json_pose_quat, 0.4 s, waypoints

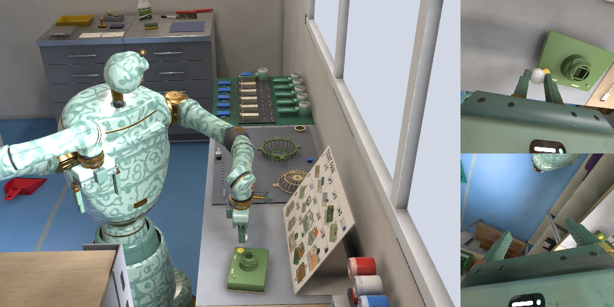R 379 -260 277, 0 0 -100, 0 100 0, 110. L 623 71 87, 0 2 -100, 66 -75 -2, 29. Base. Camera 1520 -798 1113, -63 59 -50, 69 72 -3
{"right": {"position": [0.379, -0.260, 0.277], "rotation": [0.001, 0.000, -1.000, 0.001], "gripper": 0.110}, "left": {"position": [0.623, 0.071, 0.087], "rotation": [0.009, -0.936, -0.352, -0.001], "gripper": 0.029}, "base": [0.000, 0.000, 0.000]}

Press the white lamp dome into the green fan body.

{"right": {"rotation": [0.001, 0.000, -1.000, 0.000]}, "left": {"position": [0.633, 0.052, 0.073], "rotation": [0.005, -0.948, -0.319, -0.007], "gripper": 0.019}}
